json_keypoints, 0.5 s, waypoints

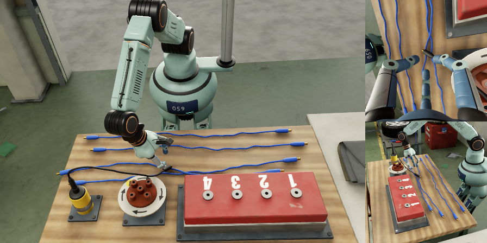R 474 -56 111, -24 32 -92, 72 -58 -39, 33, tips 0 -24 147, 21 12 147, -21 12 147. Base. Camera 1177 102 960, -72 -7 -69, -3 100 -7
{"arm": {"points": [503.5, -93.7, 221.1, 455.2, -40.6, 121.4, 493.0, -71.0, 100.8], "thumb": [0.0, -24.5, 146.6], "index": [21.0, 12.5, 146.8], "middle": [-21.0, 12.0, 146.8]}, "base": [0.0, 0.0, 0.000]}

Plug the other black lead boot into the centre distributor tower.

{"arm": {"points": [508.2, -76.3, 183.9, 456.1, -29.2, 83.1, 492.2, -61.4, 63.0], "thumb": [0.0, -23.8, 146.5], "index": [21.1, 12.2, 146.9], "middle": [-21.2, 12.0, 146.7]}, "base": [-0.1, 0.0, 0.000]}
